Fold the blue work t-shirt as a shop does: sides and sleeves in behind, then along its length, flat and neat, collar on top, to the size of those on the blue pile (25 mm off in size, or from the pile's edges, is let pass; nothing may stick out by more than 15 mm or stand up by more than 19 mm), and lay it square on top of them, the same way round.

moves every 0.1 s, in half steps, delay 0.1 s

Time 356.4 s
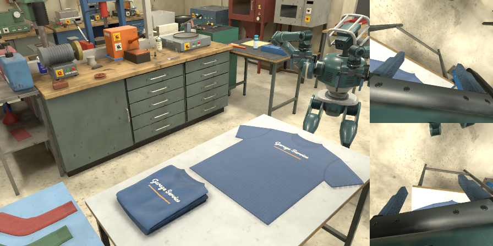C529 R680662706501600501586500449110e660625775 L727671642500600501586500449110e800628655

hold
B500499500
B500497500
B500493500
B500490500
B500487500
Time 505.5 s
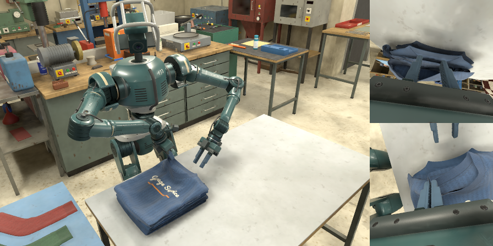C529 R474704530530593522561500420003e400628477 L502718536444571457561500421029e561652624

L451492527500500500481
L451492527
L451494525500500500493
L453498513
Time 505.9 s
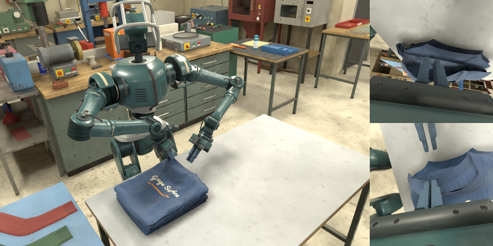C529 R474704530530593522561500420003e400628477 L492716542445571457561500421007e561652625

L457502496
L460506488
L460506488
L460504490
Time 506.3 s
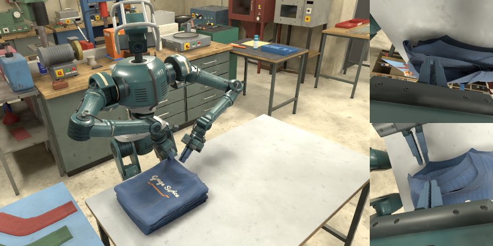C529 R474704530530593522561500420003e400628477 L483717541444571457561500421007e559657620

L460504490500500500493e481536483
L460506488e476546487
L464506489e474546490
L477506493e481534497
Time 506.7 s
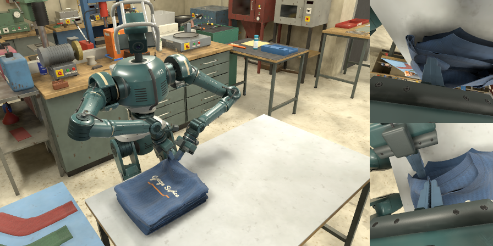C529 R474704530530593522561500420003e400628477 L474718539444571457561500421000e555666617

L492508497e488522504
L498508498e491516507
L500508500e491514507
L500508498e491514507
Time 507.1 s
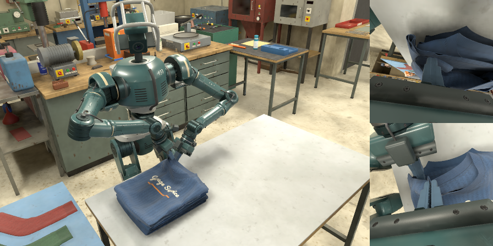C529 R474703530530593522561500420003e400628477 L473720538444571457561500421000e552670618

L500508498e493514507
L500504500
hold
L500500500
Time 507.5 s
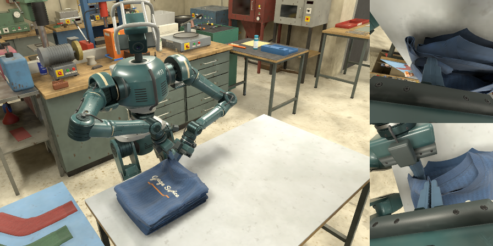C529 R474703530530593522561500420003e400628477 L473721538444571457561500421000e551672619

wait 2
R498496498500500498500 L501496506500500500510
R493492497502500498500 L504490512500500500513e499502518
R491488495504500497500 L504488516e497506523
R489486496503500495500 L502488516500500500513e497504521
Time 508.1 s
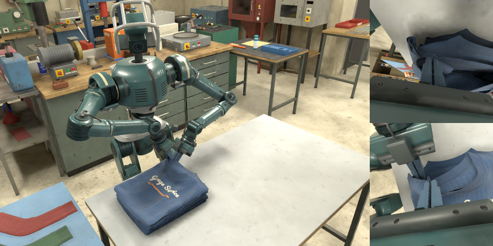C529 R473702529531592523560500420003e397628477 L473720540444571457561500421011e551672622

R489484494503500495500 L502490514e497504521
R489482494503500495500 L500490514500500500509e497504519
R487484494503498495500 L496494513e494508515
R487484492503498495500 L491498509500500500509e492512511
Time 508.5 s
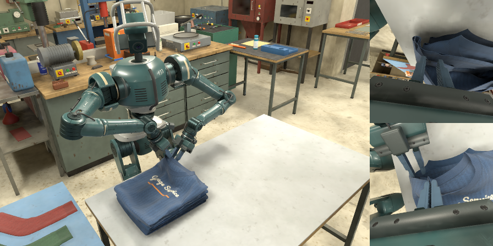C529 R471699528534590525560499420003e390626478 L473718543444571457561500421029e550673626

R489484492504500497500 L489500508e489516510
R489484496504500497500 L487500508500500500509e487516510
R491486495502500498500 L487500510e488516512
R493490495502500498500 L487500510e488514512
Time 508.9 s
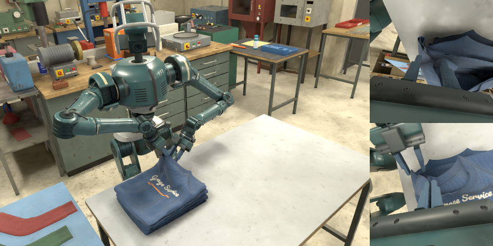C529 R468695527537589528561500421003e384625478 L471717545444571457561500421046e548677628

R496496499502500498500
hold
R500500500
hold
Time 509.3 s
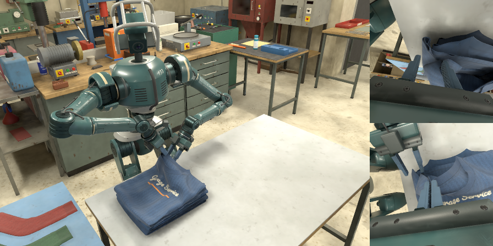C529 R468694526538588528561499420003e383625479 L470717546444571457561500421046e547678629

hold
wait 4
L499502504500500500496
L499506508500500500492e492510513
L499508510e486514518
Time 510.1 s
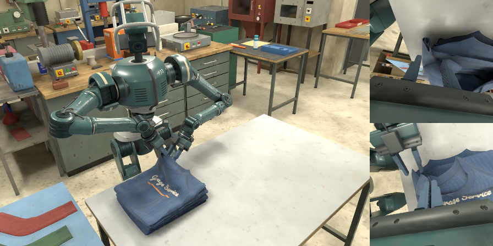C529 R468694526538588528561499420003e383625479 L470718547444571457561500421038e546678630

L499506508e488510516
L499506504e490510512
L498508502e489510510
L498510502e491508507
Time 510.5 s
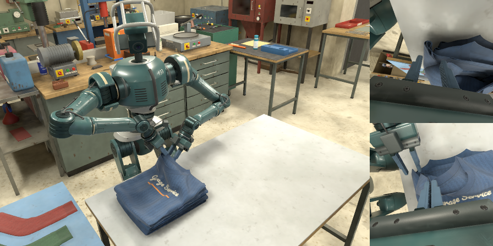C529 R468694526538588528561499420003e383625479 L469720548444571457561500421038e544681633

L500508502
L500508502
L500510500500500500497
L498510500500500500497
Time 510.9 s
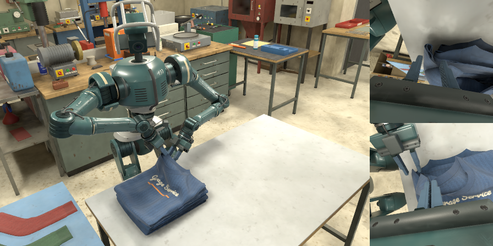C529 R468694526538588528561499420003e383625479 L469721548444571457561500421036e543681633

L498508502
hold
hold
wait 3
L500500498500500500495
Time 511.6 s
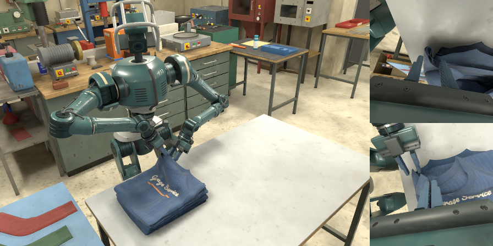C529 R468694526538588528561499420003e383625479 L469723548444571457561500421035e543682634

hold
hold
hold
L502500500500500500494
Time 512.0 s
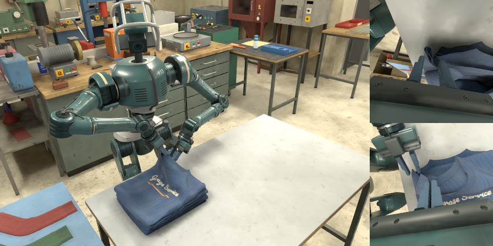C529 R468694526538588528561499420003e383625479 L469723548444571457561500421030e542682634

hold
hold
L500498498
L500498498500500500493
hold
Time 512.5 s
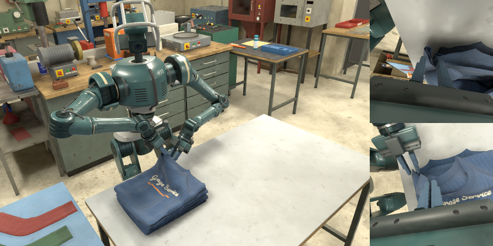C529 R468694526538588528561499420003e383625479 L469722548444571457561500421020e543682633

L502500500
hold
L500500500500500500494
L500500498
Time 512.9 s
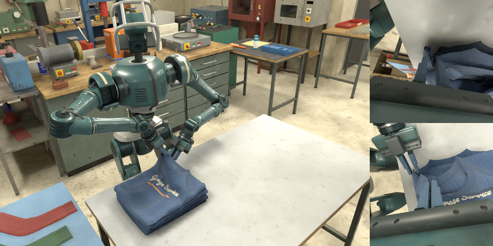C529 R468694526538588528561499420003e383625479 L470722548444571457561500421011e543681633

L502500498500500500497
hold
hold
hold
L500500498500500500495
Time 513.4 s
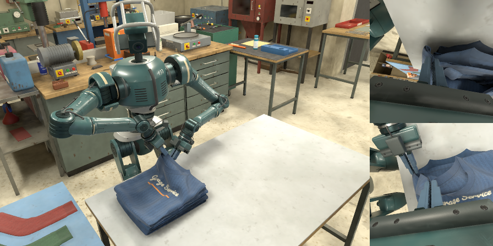C529 R468694526538588528561499420003e383625479 L470722547444571457561500421006e543681633

L502500498
hold
hold
hold
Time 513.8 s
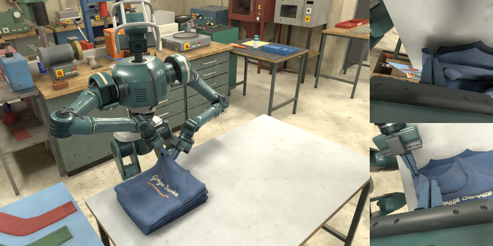C529 R468694526538588528561499420003e383625479 L470722547444571457561500421002e543681633

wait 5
L502496500
L502490500
L502488500
L502490500
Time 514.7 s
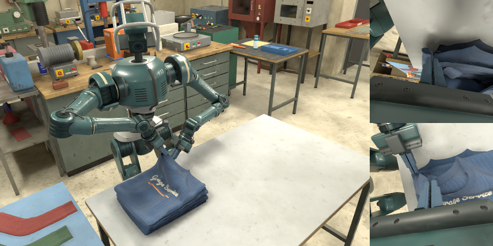C529 R468694526538588528561499420003e383625479 L470721547444571457561500421002e543681633

L506494497
L507496493
L509496491
L509496491
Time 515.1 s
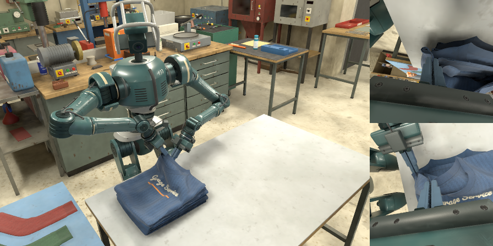C529 R468694526538588528561499420003e383625479 L472719546444571457561500421002e544680632

L511496490
L509496491
L505498493
hold
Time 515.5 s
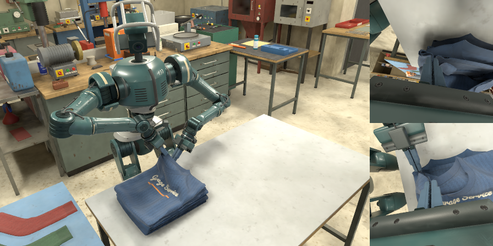C529 R468694526538588528561499420003e383625479 L474719544444571457561500421002e545680631

hold
hold
L502496500
L502490500
L504486499
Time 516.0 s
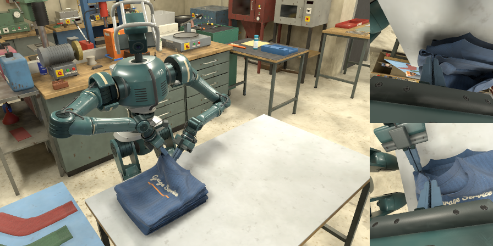C529 R468694526538588528561499420003e383625479 L474718544444571457561500421002e545680631

L504486497
L505490493
L509494491
L511498490
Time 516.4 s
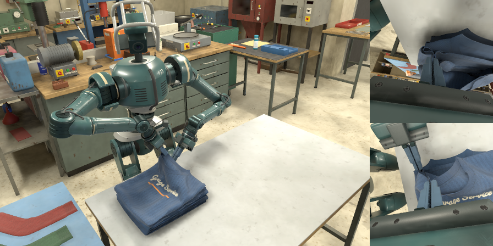C529 R468694526538588528561499420003e383625479 L475716543444571457561500421002e546679630

L509498491e507492493
hold
L502500498
hold
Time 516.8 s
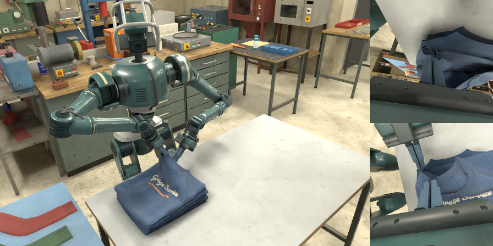C529 R468694526538588528561499420003e383625479 L476715541444571457561500421002e546678629

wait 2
L504498497
L507496495
L509496493
L509496491
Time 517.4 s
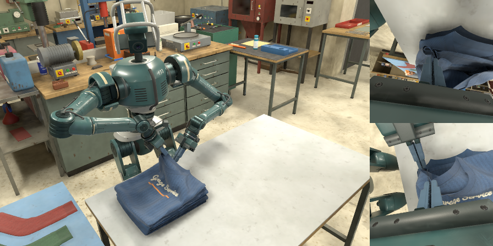C529 R468694526538588528561499420003e383625479 L477715540444571457561500421002e547677628

L509494491
L509494493
L509496493
L509496493
